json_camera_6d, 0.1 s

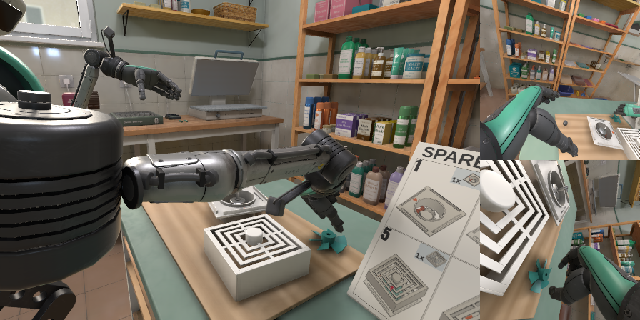R 184 123 552, 53 75 39, -30 -26 92, 25, tips 15 19 125, 15 75 125, 6 43 74, -10 40 66, -21 39 59. L -237 -198 803, 57 76 -32, -73 29 -62, 96, tips 15 12 123, 21 -106 124, 4 -106 125, -13 -107 122, -28 -104 102. Camera 338, 1 -96 -28
{"right": {"position": [0.184, 0.123, 0.552], "rotation": [-0.792, 0.604, -0.089, -0.304, -0.263, 0.916], "gripper": 0.025, "thumb": [0.015, 0.019, 0.125], "index": [0.015, 0.075, 0.125], "middle": [0.006, 0.043, 0.074], "ring": [-0.010, 0.040, 0.066], "little": [-0.021, 0.039, 0.059]}, "left": {"position": [-0.237, -0.198, 0.803], "rotation": [0.378, -0.586, -0.716, -0.730, 0.288, -0.620], "gripper": 0.096, "thumb": [0.015, 0.012, 0.123], "index": [0.021, -0.106, 0.124], "middle": [0.004, -0.106, 0.125], "ring": [-0.013, -0.107, 0.122], "little": [-0.028, -0.104, 0.102]}}

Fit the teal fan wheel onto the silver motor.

{"right": {"position": [0.183, 0.127, 0.553], "rotation": [-0.792, 0.604, -0.089, -0.304, -0.263, 0.916], "gripper": 0.025, "thumb": [0.015, 0.018, 0.125], "index": [0.015, 0.075, 0.125], "middle": [0.006, 0.043, 0.074], "ring": [-0.010, 0.040, 0.066], "little": [-0.021, 0.039, 0.059]}, "left": {"position": [-0.237, -0.198, 0.803], "rotation": [0.378, -0.586, -0.717, -0.730, 0.288, -0.620], "gripper": 0.096, "thumb": [0.015, 0.012, 0.123], "index": [0.021, -0.106, 0.124], "middle": [0.004, -0.106, 0.125], "ring": [-0.013, -0.107, 0.122], "little": [-0.028, -0.104, 0.102]}}
